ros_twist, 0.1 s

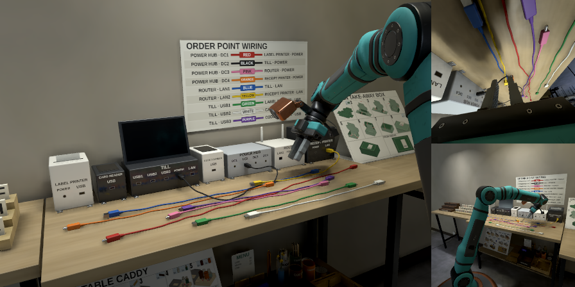R 795 -167 77, -4 57 -82, -100 -7 -1, 21. Camera -97 413 330, 93 -32 -19, -34 -94 -5

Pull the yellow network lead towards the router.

twist: {linear: {x: 0.000, y: 0.000, z: 0.000}, angular: {x: 0.00, y: 0.00, z: 0.00}}
gripper: {position: 0.021}
